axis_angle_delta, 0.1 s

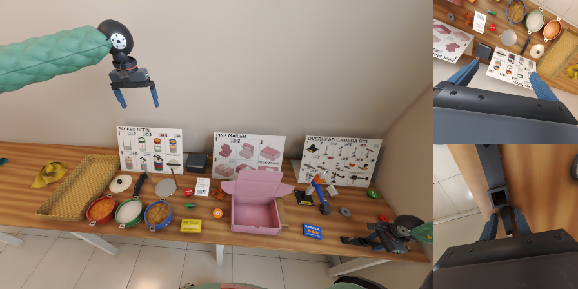R 308 -755 18, 0 0 -100, 98 -19 0, 36. L 699 243 565, 0 0 -100, 0 100 0, 110. Base. Camera 143 -10 866, 72 -5 -69, -7 -100 0

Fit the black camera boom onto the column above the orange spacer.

right position: 0.0 0.0 -0.3; rotation: -0.79 -0.56 0.26 0.1
left position: -0.1 0.0 0.0
base: 0.0 0.0 0.0
